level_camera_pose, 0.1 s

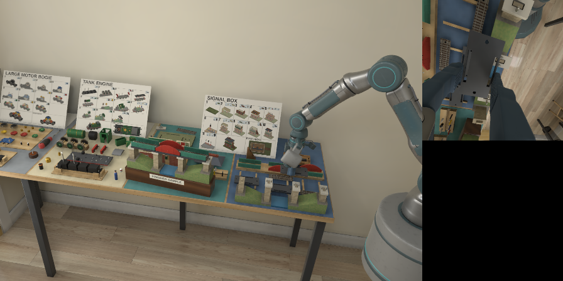R 395 936 1312, -2 100 -8, -17 -8 -98, 56. Base. Camera 1102, 3 52 86, 100 -5 0
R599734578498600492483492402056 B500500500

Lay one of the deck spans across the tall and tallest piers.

R599734578498600492483492402046 B486507500
